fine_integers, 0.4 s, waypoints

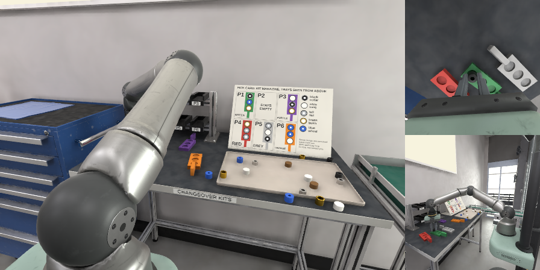R 591 260 34, 0 0 -100, -69 -72 0, 20. Base. Camera -149 -199 385, 91 22 -35, 24 -97 1
59103,25992,3413,29174,-11650,-23,2037,0,0,0

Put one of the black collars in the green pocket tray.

59123,25985,2684,29183,-11655,-12,3437,-1,6,0
